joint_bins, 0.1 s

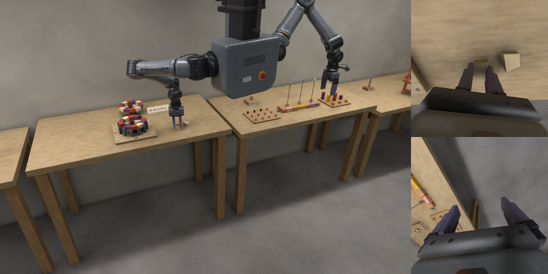R joints -17 139 -123 127 39 20 5, -111 -577 1108, 0 0 -100, -94 34 0, 94. L joints 85 44 -120 114 -60 -16 -47, 367 222 888, 0 0 -100, -41 -91 0, 29. Torso joints 512. Base. Camera -1149 907 1782, 74 -44 -51, -52 -86 -2

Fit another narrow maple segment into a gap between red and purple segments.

128 128 128 128 128 128 128 255 132 131 130 132 123 131 133 51 128 128 128 128
